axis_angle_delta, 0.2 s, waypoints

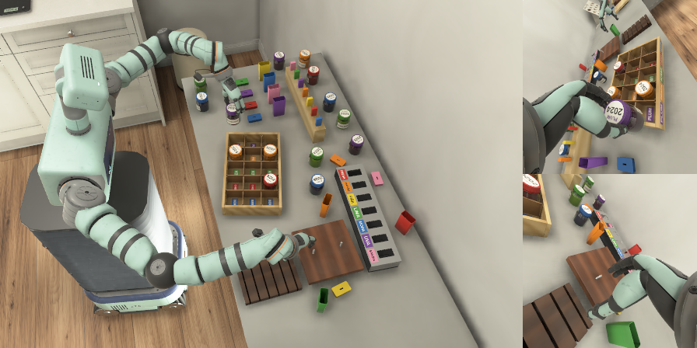R 674 -358 984, 0 0 -100, 87 50 0, 72, tips 12 -3 105, 18 81 105, 3 82 105. L 519 175 1036, 0 1 -100, -64 77 0, 39, tips 13 -12 105, 18 -64 105, 3 -62 105. Base. Camera 520 -878 2158, 5 56 -82, 100 -9 0

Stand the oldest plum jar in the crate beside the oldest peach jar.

right position: 0.0 -0.1 0.0; rotation: 0.99 0.08 0.12 0.1; gripper: 7.2; thumb: 0.0 0.0 0.0; index: 0.0 0.0 0.0; middle: 0.0 0.0 0.0
left position: 0.4 -3.3 -1.2; rotation: -0.90 -0.44 -0.09 0.4; gripper: 2.4; thumb: 0.2 -2.2 -0.4; index: -0.1 1.3 -0.3; middle: 0.0 0.7 -0.2
base: 0.0 0.0 0.0
